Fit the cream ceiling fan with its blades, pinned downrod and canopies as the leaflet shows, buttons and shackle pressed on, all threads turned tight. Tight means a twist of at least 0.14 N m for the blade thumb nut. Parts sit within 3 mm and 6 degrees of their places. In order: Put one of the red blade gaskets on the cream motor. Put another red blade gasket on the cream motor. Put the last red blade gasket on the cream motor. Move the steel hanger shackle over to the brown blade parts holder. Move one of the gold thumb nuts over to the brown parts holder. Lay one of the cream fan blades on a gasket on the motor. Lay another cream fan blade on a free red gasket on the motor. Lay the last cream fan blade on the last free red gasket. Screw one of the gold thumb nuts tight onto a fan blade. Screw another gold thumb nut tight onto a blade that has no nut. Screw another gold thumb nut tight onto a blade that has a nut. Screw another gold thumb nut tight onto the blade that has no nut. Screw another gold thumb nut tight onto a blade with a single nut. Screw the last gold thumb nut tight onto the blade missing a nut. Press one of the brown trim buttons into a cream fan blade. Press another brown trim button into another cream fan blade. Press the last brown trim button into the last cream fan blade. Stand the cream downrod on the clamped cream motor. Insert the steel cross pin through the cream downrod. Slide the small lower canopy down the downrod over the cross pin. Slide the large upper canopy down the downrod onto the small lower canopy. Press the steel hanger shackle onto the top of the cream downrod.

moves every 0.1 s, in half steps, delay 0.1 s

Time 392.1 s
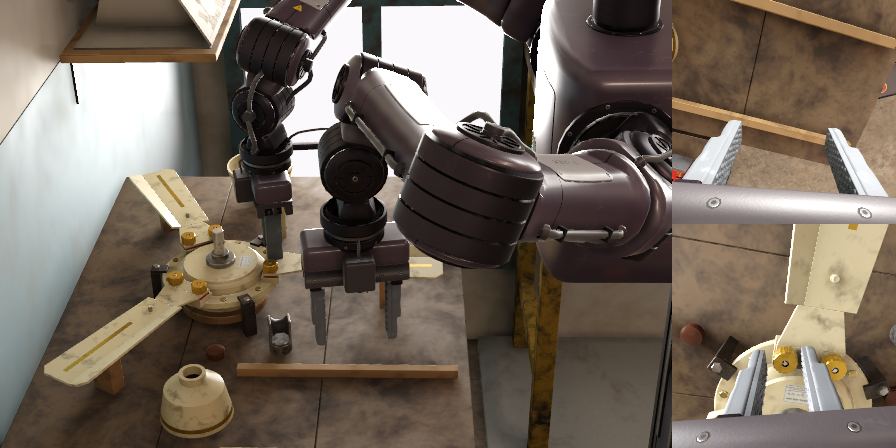C530 R475697569500600500528500404027e516604627 L502681496500600501599500512068e525598427

R502498501500398500500e500480487
R502498501500398500500
R503498499500400500500
R503500499500400500500e503480486
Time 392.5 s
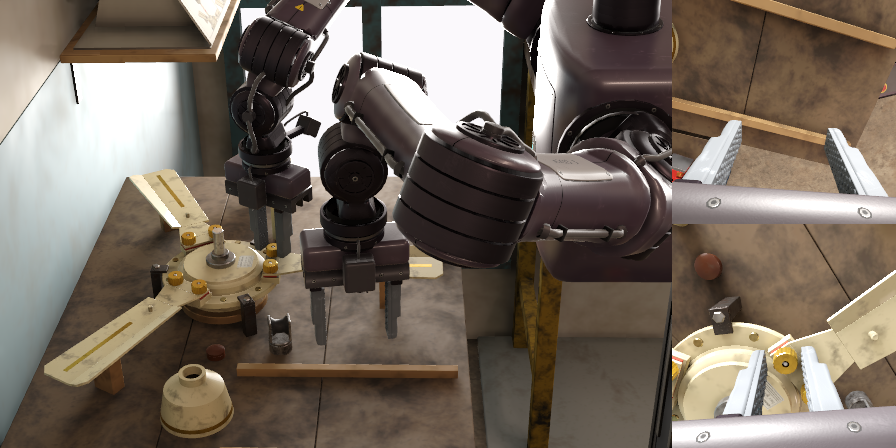C530 R475696569500600500588500452027e517600625 L502681496500600501599500512068e525598427

R504500502500398500500
R502498501499400502500
R502498501499400502500
R502498501500398500500e499492493
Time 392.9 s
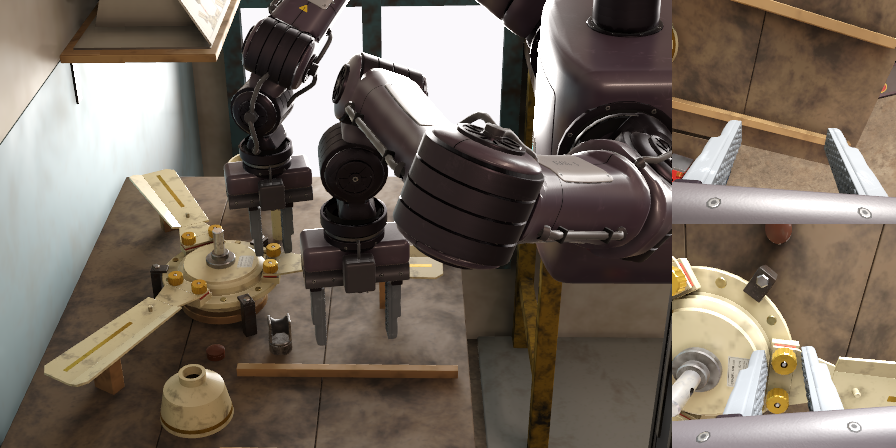C530 R475697569500600500596500527027e518595623 L502681496500600501599500512068e525598427

R502498501500398500500
R502498501500400500500e497500496
R502498501499400502500
R502500501499398502500e497506501
